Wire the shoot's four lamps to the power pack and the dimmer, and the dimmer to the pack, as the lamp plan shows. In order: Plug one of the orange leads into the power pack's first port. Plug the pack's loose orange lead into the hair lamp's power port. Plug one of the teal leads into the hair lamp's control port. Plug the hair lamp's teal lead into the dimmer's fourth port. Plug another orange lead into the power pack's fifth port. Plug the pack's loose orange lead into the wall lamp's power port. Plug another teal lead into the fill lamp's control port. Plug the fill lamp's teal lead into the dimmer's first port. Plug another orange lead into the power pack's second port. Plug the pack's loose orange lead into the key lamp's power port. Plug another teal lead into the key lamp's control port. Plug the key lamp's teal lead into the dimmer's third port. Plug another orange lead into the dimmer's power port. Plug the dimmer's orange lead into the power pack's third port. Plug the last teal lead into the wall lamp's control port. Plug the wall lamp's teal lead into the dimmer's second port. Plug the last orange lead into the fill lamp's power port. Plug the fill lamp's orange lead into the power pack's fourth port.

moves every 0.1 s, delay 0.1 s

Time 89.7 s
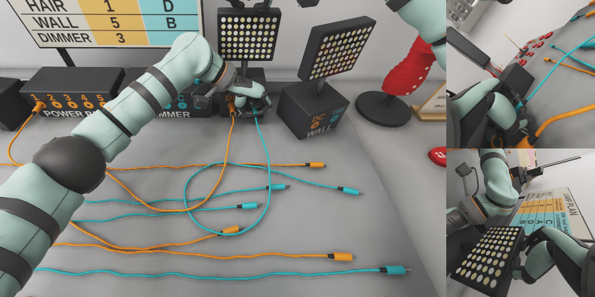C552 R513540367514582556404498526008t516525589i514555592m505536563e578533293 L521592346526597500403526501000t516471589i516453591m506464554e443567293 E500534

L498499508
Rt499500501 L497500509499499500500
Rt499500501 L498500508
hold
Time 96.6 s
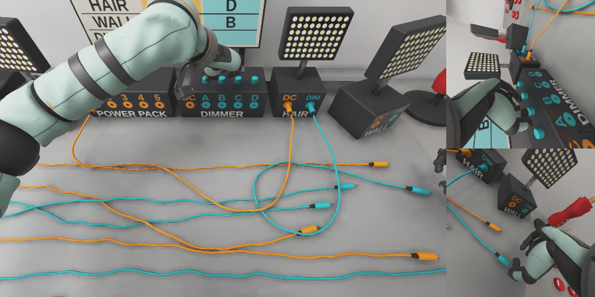C552 R600589298500600499529501596010t515523591i515556591m506536563e628517216 L500572356485582555403500475008t515476590i515446592m506464562e423556293 E500534

R495522500
R498515499
R499509499
R499504499
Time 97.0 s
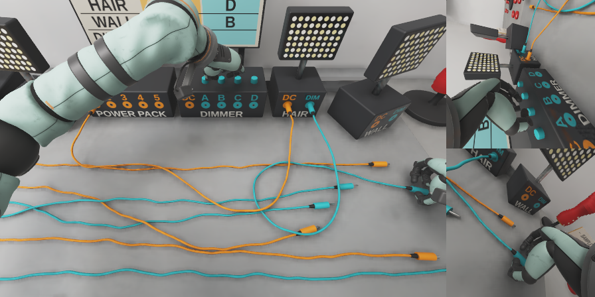C552 R598600299500600500529500596010t515523591i515556591m506536563e629521222 L499571356485582555403500475008t515476590i515446592m506464562e423556292 E500534

hold
hold
Rt500503500i500498501
Rt500505500i500496501
Ri500496501
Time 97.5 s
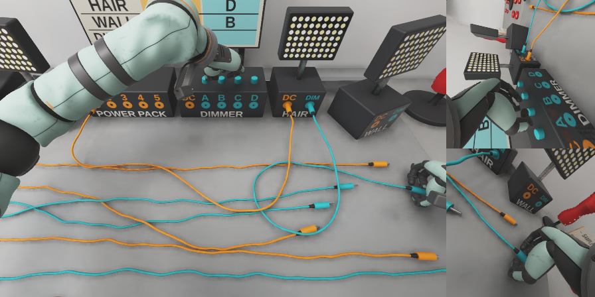C552 R598601299500600500529500596009t515524590i515556591m506536563e630521223 L499572356485582555403500475008t515476590i515446592m506464562e423556293 E500534

Ri501495500
Ri501495500
Rt500501500i501495500
Rt500501499i500497499m500500499
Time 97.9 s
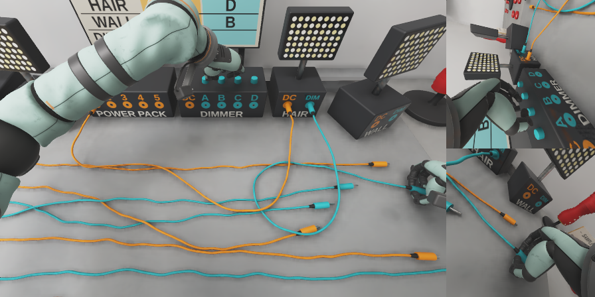C552 R598601299500600500529500596003t515528591i515550591m506536563e630521223 L499572356485582555403500475008t515476590i515446592m506464562e423556293 E500534

Rt501510494i501490494m500500498
Rt502518489i503484489m500500497
Rt503519488i504483488m500500497
Rt503520488i504482488m500500497
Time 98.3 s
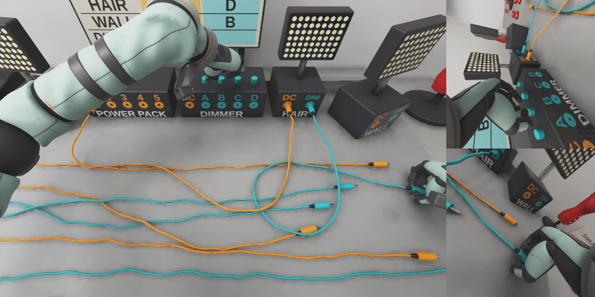C552 R598601299500600500529500596000t515529589i515548590m506536561e630521223 L499572356485582555403500475008t515476590i515446592m506464562e423556292 E500534

Rm500500497
Rt503519489
Rm500500497
hold
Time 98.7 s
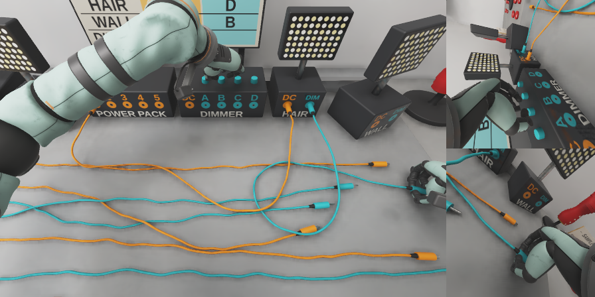C552 R598601299500600500529500596000t514530589i516548591m506536557e630521223 L499571356485582555403500475008t515476590i515446592m506464562e423556292 E500534

R499497499
R499492499i504481487m500500498 L499498500
R498484499 L499498502
R496472500500498499500 L499498503
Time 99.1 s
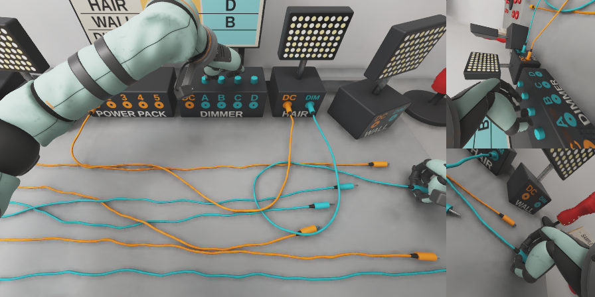C552 R597599299500600500529500596000t514530589i516548591m506536554e629521222 L499571356485582555403500475008t515476590i515446592m506464562e423556292 E500534

R492463502499496499500m500501499 L499498502
R477464509497487498500 L499498502
R462471516494478496500 L499499504
R452483521493472494500 L499500506
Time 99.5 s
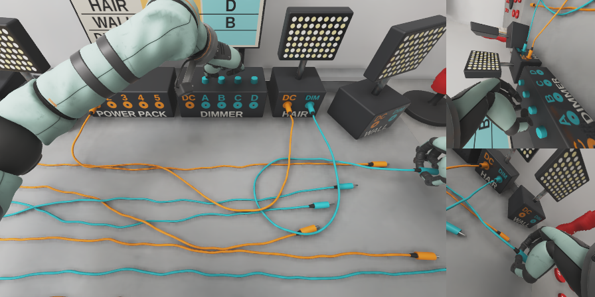C552 R590585302503600497515503599000t514530589i516548591m506537553e629519221 L499571358485582555403500475008t515476590i515446592m506464562e424556293 E500534

R447493524492469494500 L499499507
R445497524492468494500e489527566 L499499508
R444496523492467494500 L499498509
R445496522492468494500 L499497510
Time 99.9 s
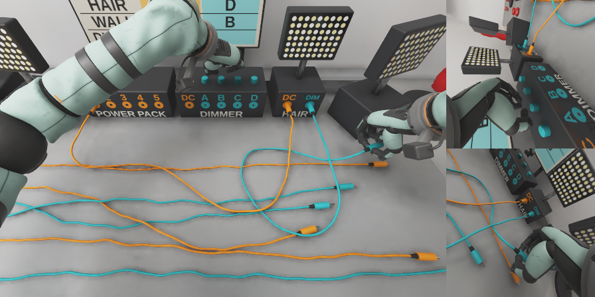C552 R568582312516598489468516594000t514530589i516548591m506537553e627530245 L499572362485582555403499475008t515476590i515446592m506464562e426555293 E500534

R445497522492468495500 L499498511
R445497523493468495500 L499499511501500500500
R445497523493468495500 L499498511
R445496522493468494500 L498498510
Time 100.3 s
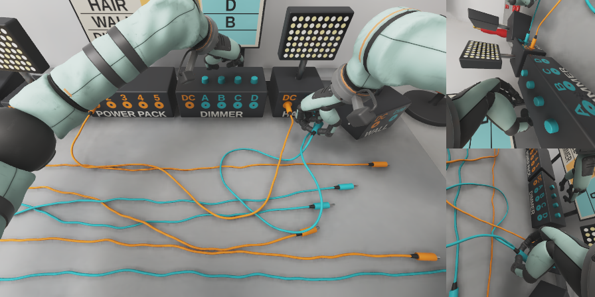C552 R544581323531594488430531564000t514530589i516548591m506537553e612537272 L499572367485582555403500475008t515476590i515446592m506464562e429555294 E500534

R446496522493468494500 L499498508
R447497522493469495500 L499498506
R451497520494471495500 L499498505
R462498515496478496500 L500498504
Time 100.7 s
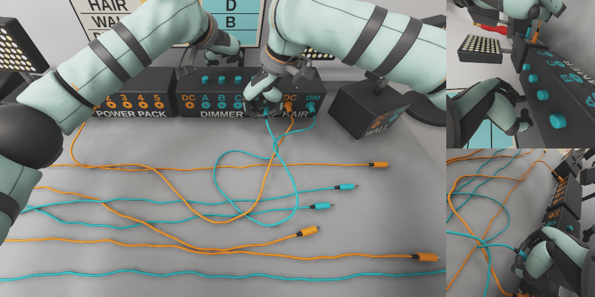C552 R521580333543590494412544520000t514530589i516548591m506537553e585540290 L499572371485582555403500475008t515476590i515446592m506464562e432554294 E500534

R474498510497485497500 L500498502
R488499505499492499500 L500498500
R497499501
R501499499
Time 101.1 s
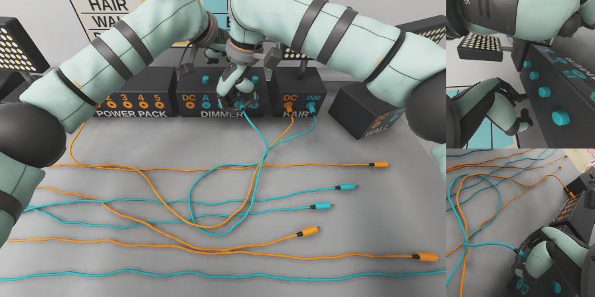C552 R512580338547588499412547500000t514530589i516548591m506537553e567540294 L500572373485582555403500475008t515476590i515446592m506464562e434553294 E500534

hold
hold
Rt505519489i504481485
hold
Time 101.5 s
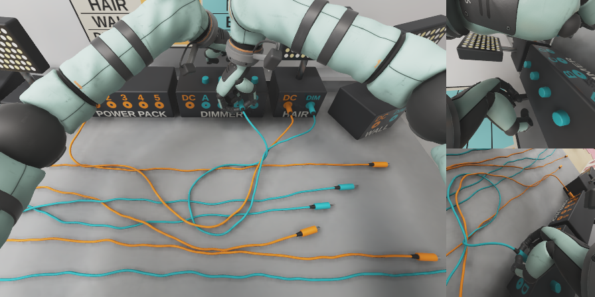C552 R512580338547588500412547500000t514530589i516548591m506537553e567540294 L499572373485582555403500475008t515476590i515446592m506464562e434553294 E500534

hold
hold
hold
R502498498
hold
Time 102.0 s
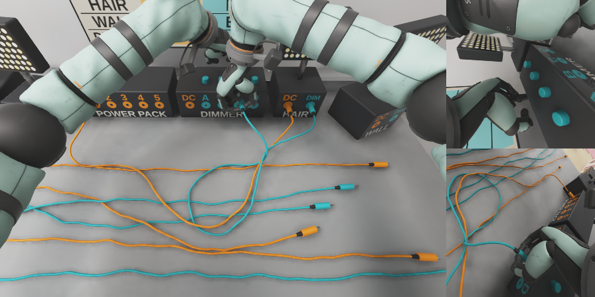C552 R512580338547588500412547501000t515530589i516548591m506537553e567540294 L499572373485582555403500475008t515476590i515446592m506464562e434553294 E500534

hold
R500499499
hold
hold
R503503491501501500500 L500502498
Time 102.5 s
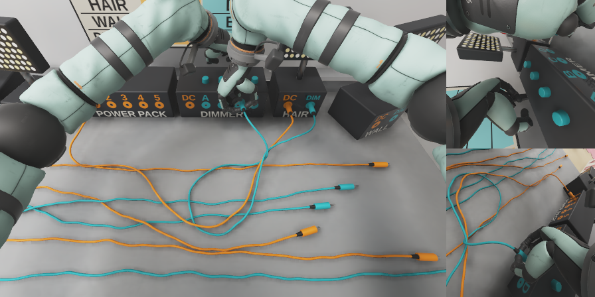C552 R512580338547588500412547501000t515530589i516548591m506537553e568540294 L499572373485582555403500475008t515476590i515446592m506464562e434553294 E500534

R507508484 L500506498
R512513487501502500500 L501509499
R514516494502504500500 L501511499
R513516505502504500500 L500510498
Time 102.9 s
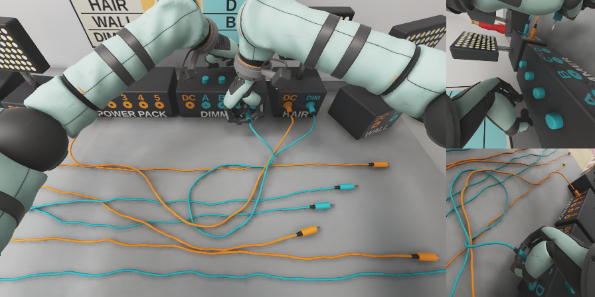C552 R516585333547588500412547504000t515530589i516548591m506537553e574542293 L500575373485582555403500475008t515476590i515446592m506464562e434555294 E500534

R511513513 L499507498
R507508514501501500500 L499505499
R504504513501501500500 L500504499
R502501511 L500503498
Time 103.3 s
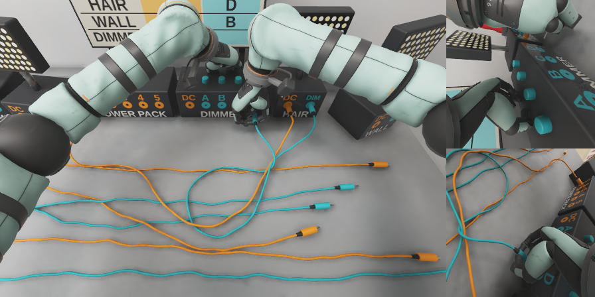C552 R520591339547588500412547508000t515530589i516548591m506537553e576546293 L500579373485582556403500475008t515476590i515446591m506464562e433557294 E500534

R501500508 L500505498
R500499504
hold
hold
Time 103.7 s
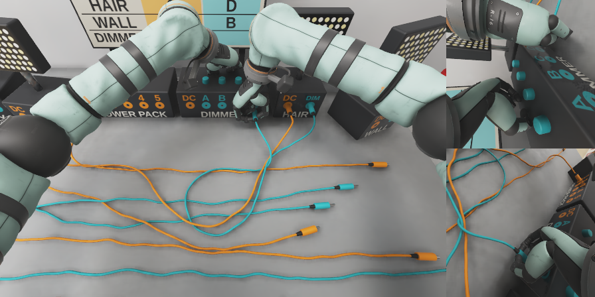C552 R520592342547588500412547508000t515530589i516548591m506537553e574547294 L500579373486582556403501475008t514475590i515445591m506464562e433558294 E500534

Lt501500501
Li500501501
hold
R501498500
R500498501 L500505499t501500501
hold
Rt504519490
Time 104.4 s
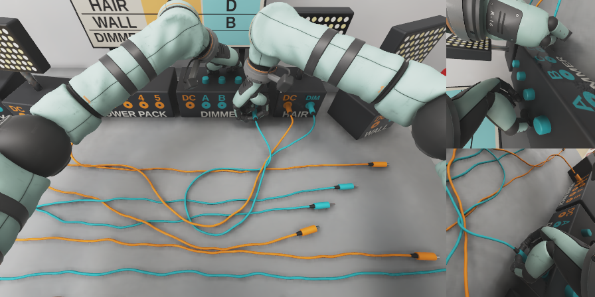C552 R520591343547588500412547508000t515530589i516548591m506537553e574547294 L500579374486582556403501475008t514475590i515446591m506464562e433558294 E500534

hold
Lt502500501
R501499501
R501499503
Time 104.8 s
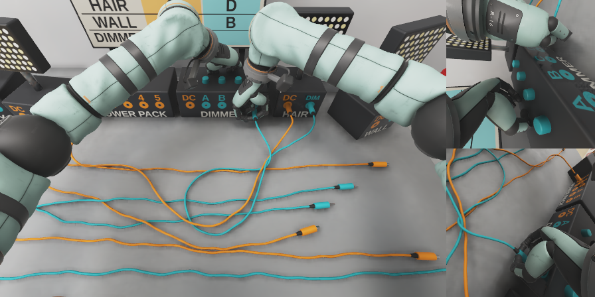C552 R520591343547588500412547508000t515530590i516548591m506537553e574547294 L500579374486582556403501475008t514475590i515446591m506464562e433558294 E500534

R500499504
R500498505500499500500
R501498504 Lt502500502
hold
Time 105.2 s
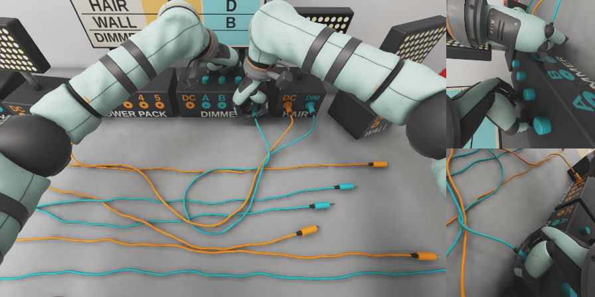C552 R520591345547588501412547507000t515530590i516548591m506537553e572547294 L500579374486582556403500475008t514475590i515446591m506464562e434558294 E500534

hold
Li500501501
R501499503
R501499505 Lt503501501
R501499506
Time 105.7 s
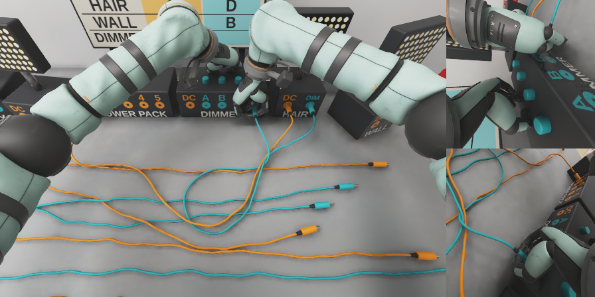C552 R521592346547588501412547507000t515530590i516548591m506537553e571547295 L500579374486582556403500475008t514475591i514446592m506464562e434558294 E500534

R501499506
R502499506
R502499507
R502499508
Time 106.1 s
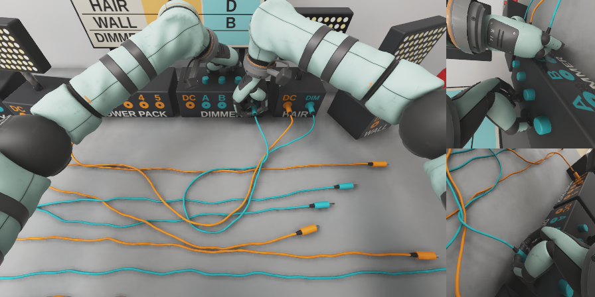C552 R521592347547588501412547507000t517530590i516548591m506537553e570548295 L500579374486582556403500475008t514475591i514446592m506464562e434558295 E500534

R502499508
R502499506
Rt501519487i504481486
Li500501500
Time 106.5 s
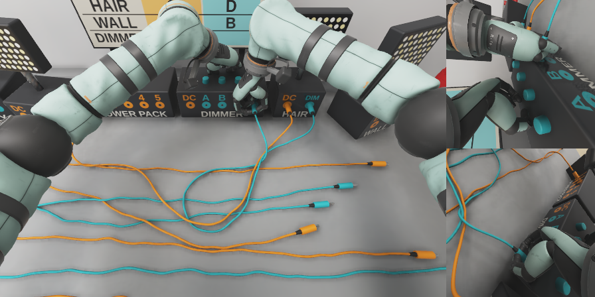C552 R521592349547588502412547506000t517530590i516548591m506537553e568548296 L500579374486582556403500475008t514475591i514446592m506464562e434558295 E500534

hold
Rt500515491i503485490 L500505499t503503501i500498500
R501499501499501499500t500505497i501494497 L500500499500500500500t503504501
R501498498500500499500t500499500i500499500 L500495498i500498500
R501498498i500501500 L500494498t503504501
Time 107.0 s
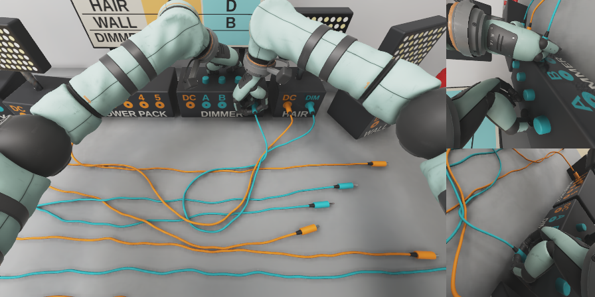C552 R521591349547588503412547506001t517529590i516548591m506537553e569548295 L500579373486582556403500475010t515477591i514444592m506464562e434558294 E500534

Rt500499500i500501500 Lt501502500
Rt500498500i500502499 Lt498500499
R500499498t500497500i500502499 Lt497499499
Ri500502499
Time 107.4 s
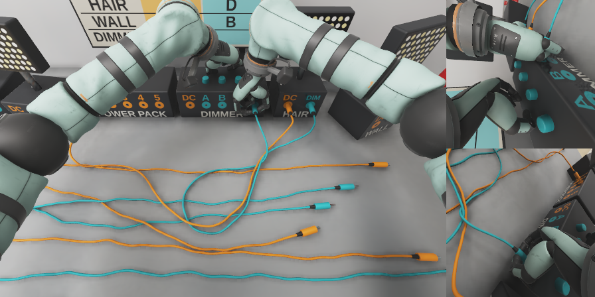C552 R521591348547588503412547506005t517527590i516551591m506537553e570547294 L500578373486582556403500475013t516479591i514443592m506464562e433557294 E500534

Rt500500499i500501500 L500499499t499499500
Rt499500500i500502500m500499504
Rt498500501i499502501m500499506 L500497498
Rt498499501m500499506 L498490495
Rm500500505 L494484492499498499500
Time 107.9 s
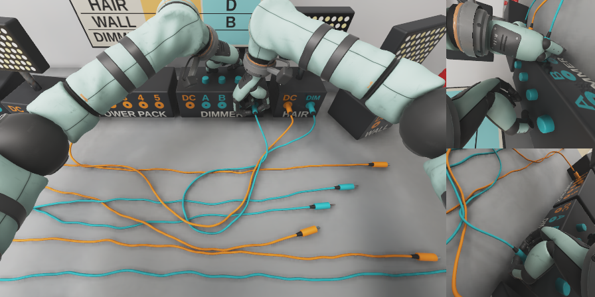C552 R521591348547588503412547506007t516526590i515553591m506536556e570547294 L500577372486582556403500475012t515478591i514443592m506464562e433557294 E500534

L482485485498494497500
R500498498m500501502 L468489479497489495500
R497494497 L456496475495485494500
R495489495t499500500 L450502474493483493500i500501500
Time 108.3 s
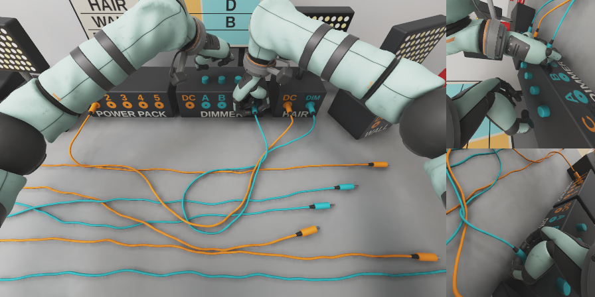C552 R521591348547588503412547506008t515525590i515554592m506536561e570547294 L492572367484584553406504466012t515478591i514443592m506464562e423556292 E500534

R495485491 L448504473493482493500t500499500
R497481486 L448504472493482493500
R500477478500500501500 L449504472493482493500
R502475475501501502500m500500501 L449505473493481493500
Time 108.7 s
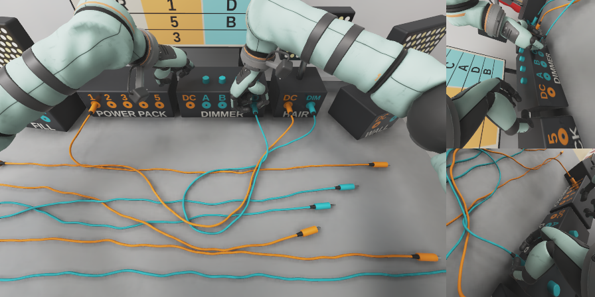C552 R519585344548588503412547506008t514525590i515554592m506537562e571544294 L470574355482590540419510442011t515477591i514444592m506464562e402558283 E500534

R496471489503501505500 L449504473493481493500
R487469507506502508500 L448504473493482493500
R480474520507503509500 L447505473493482493500
R477481527509503510500 L447505473493481493500
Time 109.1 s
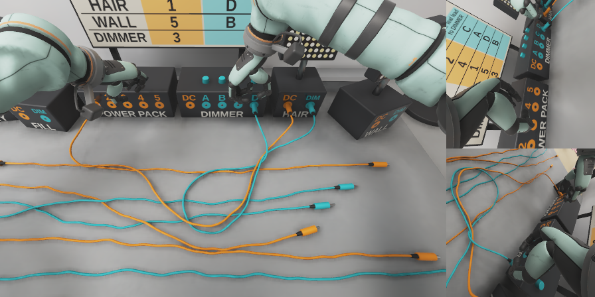C552 R516573341541591507409540510008t514525590i515554592m506537563e575538293 L447576343483595527440511421010t515477591i514444592m506464562e384555268 E500534

R475487530510503511500 L448504473494481493500
R476491531510504511500 L449504472494482493500
R475496531511504512500 L449504472493482493500
R475501531511503512500 L449504472493482493500
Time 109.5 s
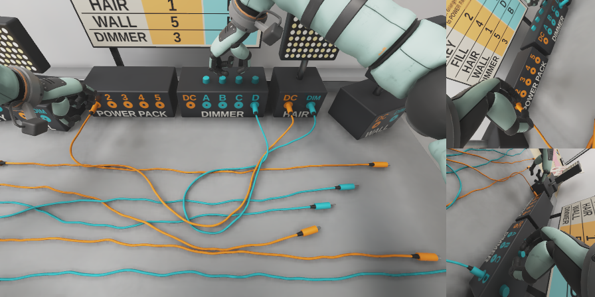C552 R505567354527595517405524519008t514525590i515554592m506537563e565538295 L424579331488598514465509407010t515477591i514444592m506464562e371546248 E500534

R479506528510503511500 L450503473494482493500
R482509524509502509500 L454503475494484493500
R487508518508502507500 L464501480495487495500
R492507512506502505500 L475500486497491497500
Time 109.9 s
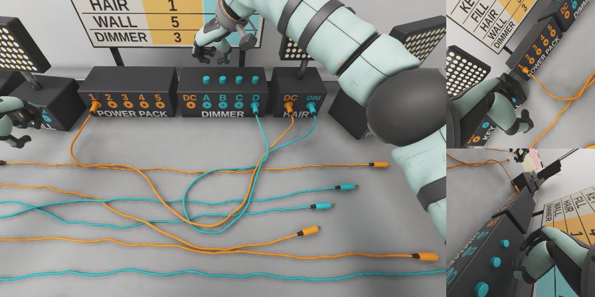C552 R494570368513595528403506525008t514525590i515554592m506537563e555542295 L403581319498600503491503400010t515477591i514444592m506464562e371523229 E500534

R497504505 L488499491498495499500
R499500500 L497499496
hold
hold
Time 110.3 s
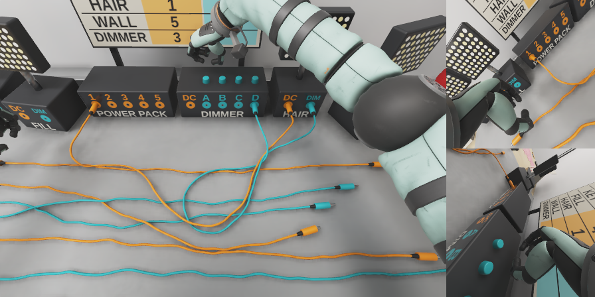C552 R491572371510594533404501527008t514525590i515554592m506537563e553544295 L396582316500600500500500400010t515477591i514444592m506464562e374514225 E500534

hold
hold
R502499498 L501497498
R502499497
hold
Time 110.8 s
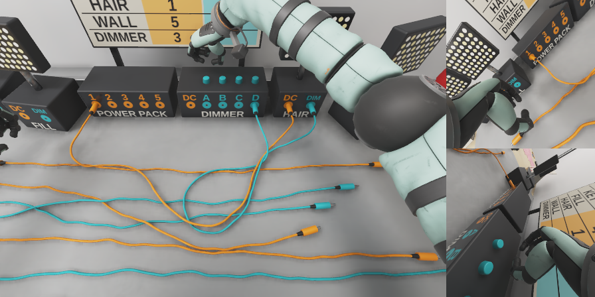C552 R492572371510594533404500527008t514525590i515554592m506537563e553544295 L396582316500600500500500400010t515477591i514444592m506464562e374514225 E500534

L501498499
hold
hold
B500504500
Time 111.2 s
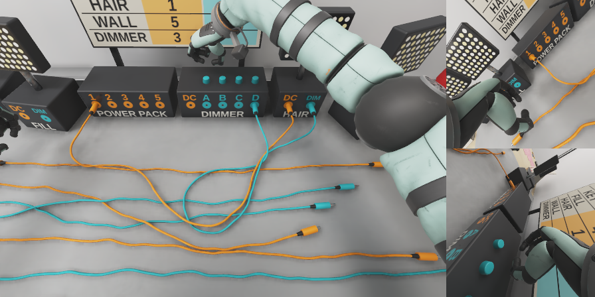C552 R492572371510594533404500527008t514525590i515554592m506537563e554544295 L396582316500600500500500400010t515477591i514444592m506464562e374514225 E500534

L501498498 B500517500
B500532501
B499543501
B499546501
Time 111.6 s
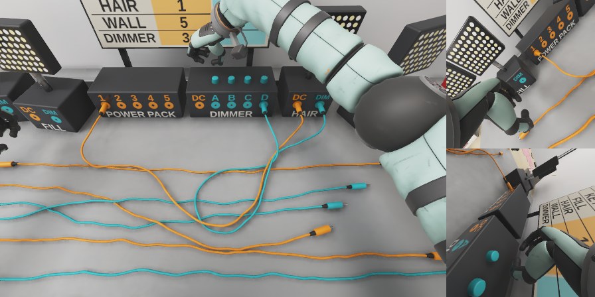C552 R491572371509594533404500527008t514525590i515554592m506537563e554544295 L395581316499600500500500400010t515477591i514444592m506464562e374514225 E500534

B500541501
B500529501
B500513500
hold
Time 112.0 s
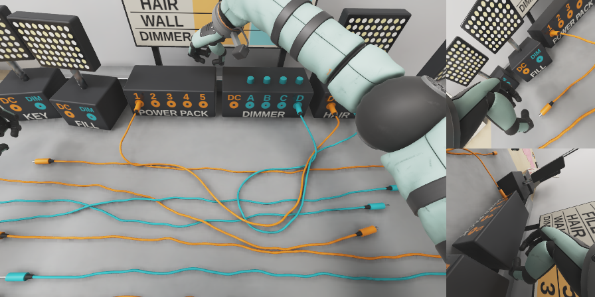C552 R493572371510594533404501527008t514525590i515554592m506537563e557544295 L397582316501600500500500400010t515477591i514444592m506464562e377514225 E500534

hold
hold
hold
hold
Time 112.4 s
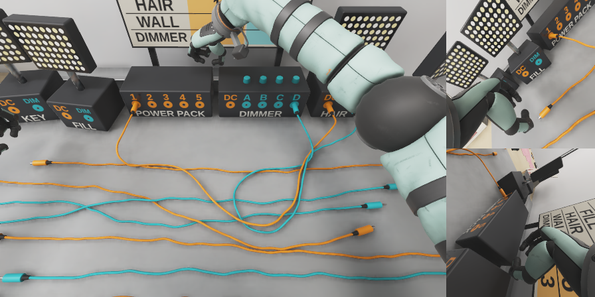C552 R491572371510594533404500527008t514525590i515554592m506537563e553544295 L396581316500600500500500400010t515477591i514444592m506464562e373514225 E500534

hold
hold
L506507499500499500500
L509518500500498500500
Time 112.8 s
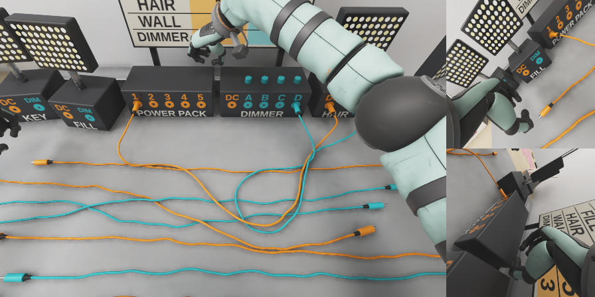C552 R492572371510594533404500527008t514525590i515554592m506537563e554544295 L396582316500600500500500400010t515477591i514444592m506464562e374514225 E500534

L510526500500497500500
L511530500501497500500
L509527499501498500500
L504521498
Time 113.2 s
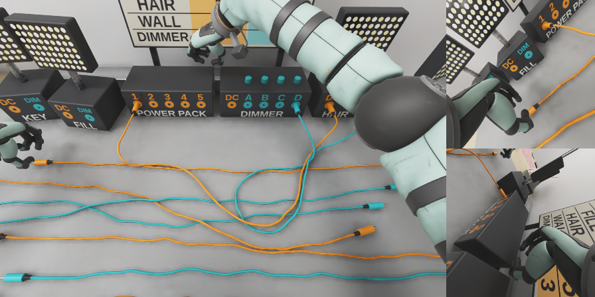C552 R492572371510594533404501527008t514525590i515554592m506537563e554544295 L401595316500600500504500400010t515477591i514444592m506464562e370525229 E500534

L502514498
L501510499
L501505499
hold
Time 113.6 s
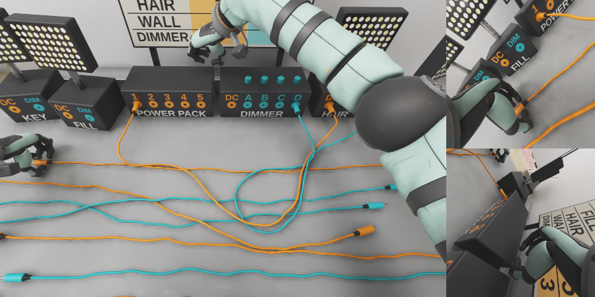C552 R492572371510594533404500527008t514525590i515554592m506537563e554544295 L401601316500600500505500400010t515477591i515445592m506464562e368532231 E500534

L500499498
Lt500498500i500503500
Lt500496500i500505500
hold
Lt500497500i501505501
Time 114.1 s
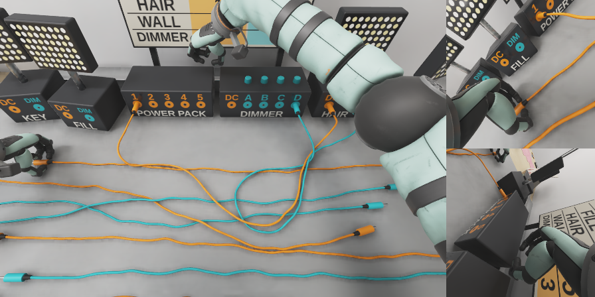C552 R492572371510594533404500527008t514525590i515554592m506537563e554544295 L401601316500600500505500400006t515475591i515448591m506464562e368532231 E500534

Lt500498500i501505501
Lt500498500i501505500
Lt501494496i501506496m500500499
Lt502486491i503513490m500500498
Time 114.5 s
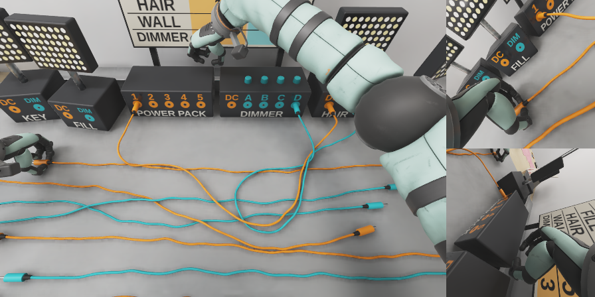C552 R491572371510594533404500527008t514525590i515554592m506537563e554544295 L401601316500600500505500400003t515473591i516452592m506464562e368532231 E500534

Lt503480487i504518486m500500497
R501498498 Li504517488m500500497
Lt502480489i504518488m500500497
Lm500500497
